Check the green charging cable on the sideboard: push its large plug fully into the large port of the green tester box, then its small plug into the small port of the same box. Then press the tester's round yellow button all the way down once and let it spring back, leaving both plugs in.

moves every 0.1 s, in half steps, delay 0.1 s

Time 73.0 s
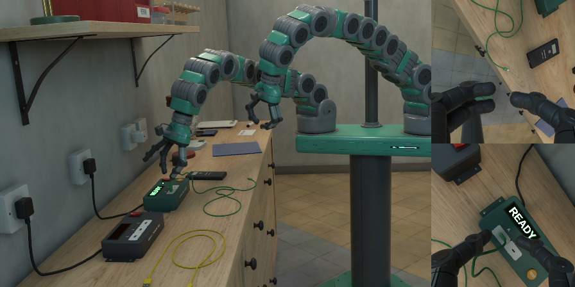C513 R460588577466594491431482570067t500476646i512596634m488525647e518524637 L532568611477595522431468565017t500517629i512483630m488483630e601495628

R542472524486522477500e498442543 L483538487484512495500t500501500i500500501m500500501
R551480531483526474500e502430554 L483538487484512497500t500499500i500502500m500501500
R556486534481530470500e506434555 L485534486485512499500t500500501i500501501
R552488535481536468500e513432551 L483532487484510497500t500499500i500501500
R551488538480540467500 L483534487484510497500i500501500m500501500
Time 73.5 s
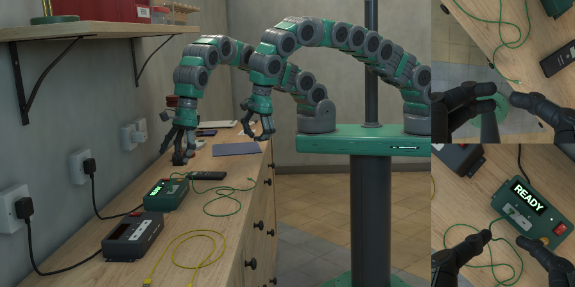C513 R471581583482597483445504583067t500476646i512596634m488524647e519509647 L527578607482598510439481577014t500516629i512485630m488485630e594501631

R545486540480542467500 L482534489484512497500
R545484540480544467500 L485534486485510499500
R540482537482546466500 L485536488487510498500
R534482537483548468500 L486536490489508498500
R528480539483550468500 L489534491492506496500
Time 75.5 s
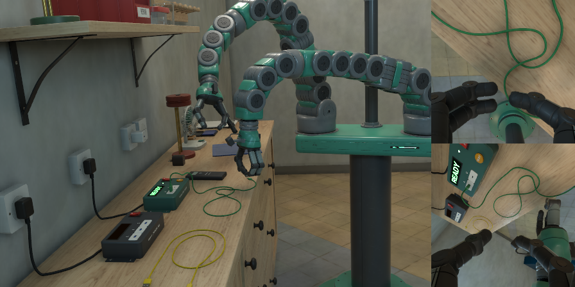C513 R493565612498579438585533540067t500476646i512596634m488524647e537474686 L519605601491599495449500586013t500515629i512486630m488486630e581523632

L491540499504516492500
L493542498504516492500
L497538499503510495500
L500524500501502497500
L501510502501500497500
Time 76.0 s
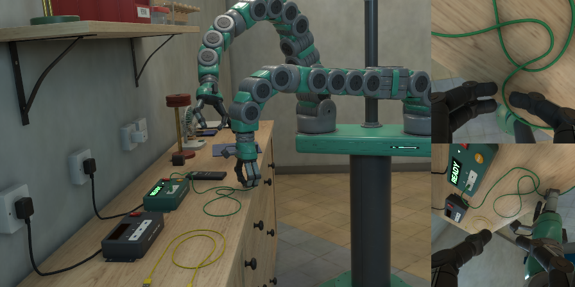C513 R493565612498579438585533540067t500476646i512596634m488524647e537474686 L518614601496600498460500592013t500515629i512486630m488486630e576537630

L500504500
hold
hold
hold
hold
L498498501
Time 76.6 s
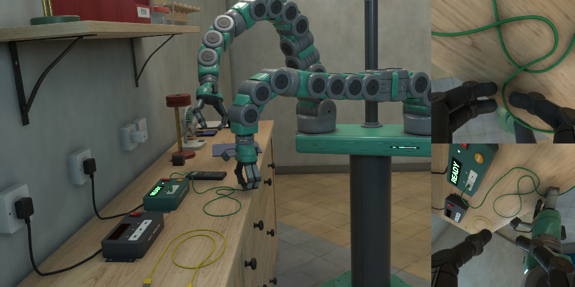C513 R493565612499579438585533541067t500476646i512596634m488524647e537474686 L518615601497600499460500592013t500515629i512486630m488486630e576540630

hold
hold
hold
L499502498
L499506498
L500508500
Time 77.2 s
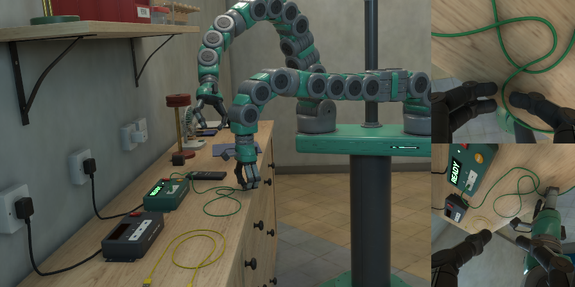C513 R493565612499579438585533541067t500476646i512596634m488524647e537474686 L518615601497600499460500592013t500515629i512486630m488486630e576541630

L498508501
L498508501
L500510500
L500508500
L500500500t500500501
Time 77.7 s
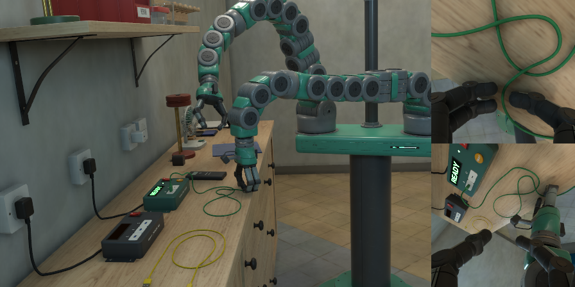C513 R493565612499579438585533541067t500476646i512596634m488524647e537474686 L517618601497600499460500592013t500515629i512486630m488486630e575542629

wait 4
Lm500499501
Lm500500501
Lt500495500i500505500m500504500
L500502500m500505500
hold
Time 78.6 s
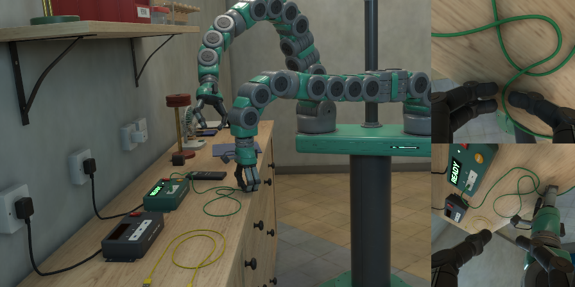C513 R493565612499579438585533541067t500476646i512596634m488524647e537474686 L517617601497600499460500592009t500513629i512488630m488487630e575542629

Lt500497500i500505500m500504500
Lt500497500i500505500m500504500
Lt500497500m500504500
Lt500496500i500503500m500504500
L500502500t500501500i500501500m500500501
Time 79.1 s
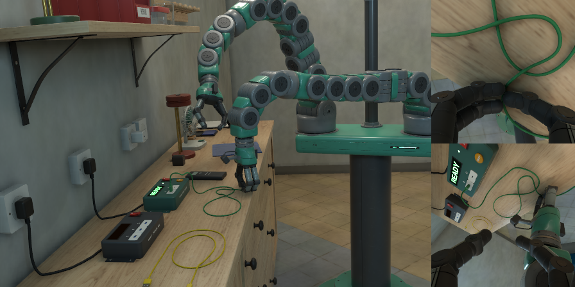C513 R493565612499579438585533541067t500476646i512596634m488524647e537474686 L517617601497600499460500592000t500508629i512494630m488494630e575542630

Lt500499499i500502499m500501500
Lt500498499
Lt500498499i500502499m500501500
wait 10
L500498500
L500492500499500503500
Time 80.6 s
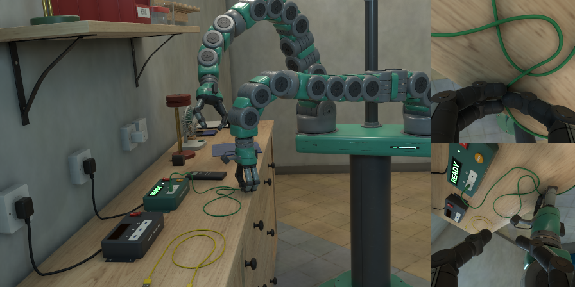C513 R493565612499579438585533541067t500476646i512596634m488524647e537474686 L517618601497600499460500592000t500507629i512496630m488495630e575542629

L500482500
L500476500499500504500
L500470500498500507500
L499458496497500510500
L496450493495500510500
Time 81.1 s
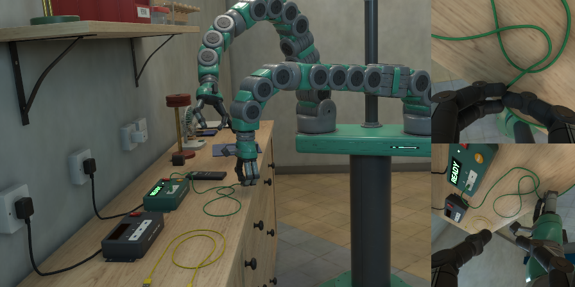C513 R493565612499579438585533541067t500476646i512596634m488524647e537474686 L517611601493600497460500592000t500507629i512496630m488495630e577533630

L493446485496500512500
L487442475499502515500
L484440465500502519500
L481442462502504518500
L478440461502504518500
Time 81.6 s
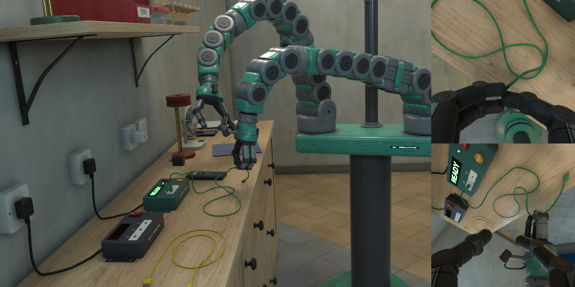C513 R493565612499579438585533541067t500476646i512596634m488524647e537474686 L514596595479598496461496592000t500507629i512496630m488495630e583521628

L474440460501504521500
L471436463499506523500
R503504497499500496500 L468436469500506525500m500501499
R506508492497500492500 L464434474498506526500
R508512487496502489500 L461438484498508526500
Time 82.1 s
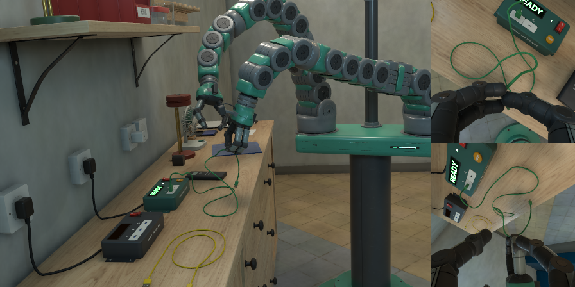C513 R494565612499578438585533540067t500476646i512596634m488524647e536474686 L507581586462593498467489594000t500507629i512496630m488495630e587522620

R508514487495502487500 L459438491496508527500
R510516486494502487500 L459448497498508526500e516482484
R508514487494502487500 L459450503498506524500e515480489
R506510487495500491500 L469464502498504518500
R504506492498500494500 L476474504496504514500
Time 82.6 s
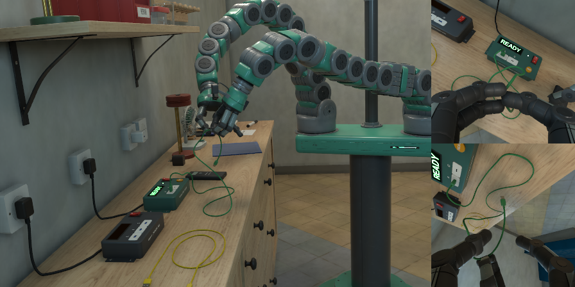C513 R496569608508575434590524538067t500476646i512596634m488524647e531478685 L495564584441581499477484596000t500507629i512496630m488495630e589522616

R503504497499500496500 L487486498
hold
hold
R500500500
hold
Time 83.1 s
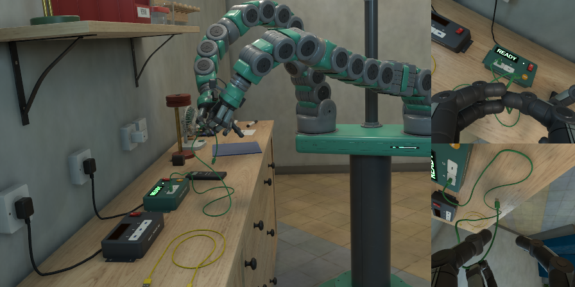C513 R497569607509574433590522538067t500476646i512596634m488524647e530479685 L492561584438578499479485596000t500507629i512496630m488495630e590520616

hold
L503502501
hold
hold
L500498500
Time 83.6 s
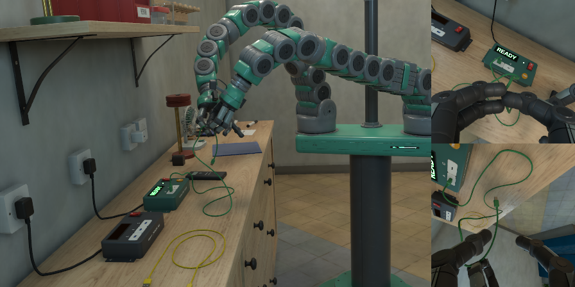C513 R497569607509574434590522538067t500476646i512596634m488524647e530479685 L493562585438578499479484596000t500507629i512496630m488495630e590518616

hold
hold
hold
hold
hold
L505498503503492497500
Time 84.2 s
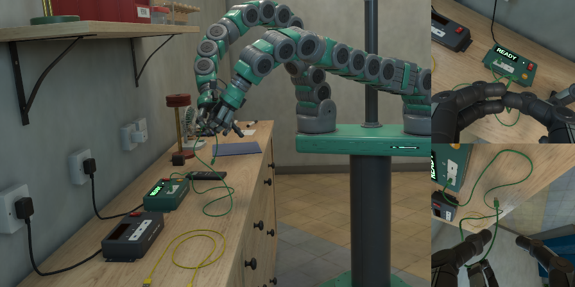C513 R497569607509574433590522538067t500476646i512596634m488524647e530479685 L493562585438578499479484596000t500507629i512496630m488495630e591517617

L510498505504482492500
L515496508505472490500
L520496508506464487500
L522494509506460487500
L520496508505462490500
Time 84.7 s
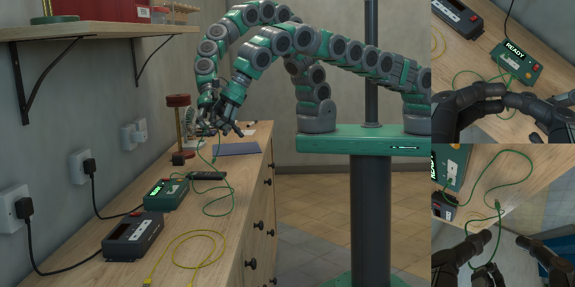C513 R497569607509574434590522538067t500476646i512596634m488524647e530479685 L496561586445583489456483588000t500507628i512496630m488495630e590511623

Re506500494 L512498504502476493500
Re512500485
hold
Re514502485
Re517504482
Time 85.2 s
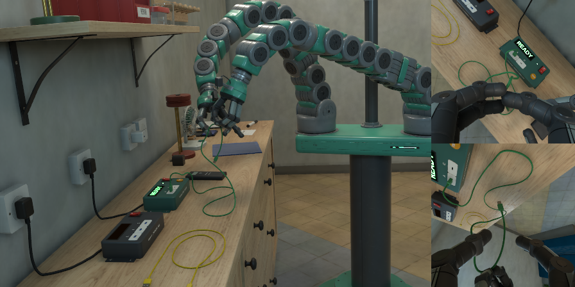C513 R497570607509574434590523537067t500476646i512596634m488524647e531479683 L499561586450585483443483581000t500507628i512496630m488495630e589507628

R500500500e517506482
R500502500498500501500e509506490 L503500501502494499500
R501504504490498501500e492508509 L510498505501480497500
R503508508482496502500 L517496507503466495500
R503514509476496504500 L520494508503460495500
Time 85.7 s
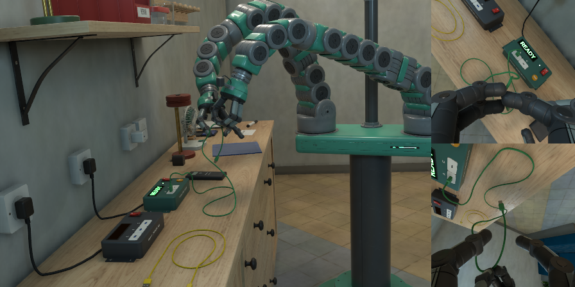C513 R497570607509571430589525537067t500476646i512596634m488524647e534481681 L500561587453586479436483575000t500507628i512496630m488495630e589506630

R503518509471496508500 L520496508501458497500
R505522513472498510500 L518496511499458498500
R506522511472504512500 L518496509498458501500
R507522508475508515500e469544563 L515498508498458501500
R508522504479512518500e483546550 L516498505499456503500
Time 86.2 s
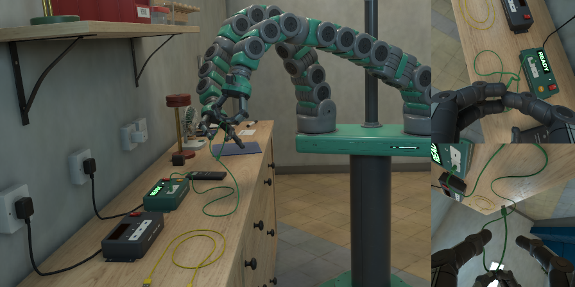C513 R498575610504551414587541529067t500476646i512596634m488524647e522488698 L505559589465586464412483545000t500507628i512496630m488495630e587501640

R509524501486516520500e495540535 L516498505497456503500
R508524497493518522500e508530516 L517498507496458506500
R511524496501520521500e525514485 L515498508496458508500
R506520494506520519500 L515498508494460508500
R504520492512518517500 L513498506494462508500
